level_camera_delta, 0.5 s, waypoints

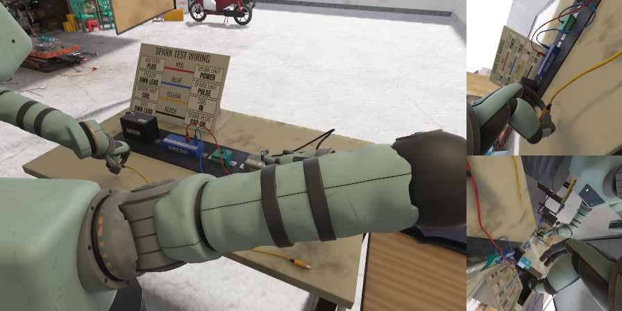R 110 391 571, -28 26 92, -96 0 -29, 36, tips 12 15 104, 18 64 105, 3 64 105. L -316 494 651, -26 95 17, -35 7 -93, 1, tips 15 -29 90, 15 -47 92, 5 -37 52. Base. Camera 572, 1 57 82, 100 -1 0

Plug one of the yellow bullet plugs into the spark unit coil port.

R500500501500500500501t499499500i500500500m500500500 L533486556497487461499t503483490i504517488m500500500
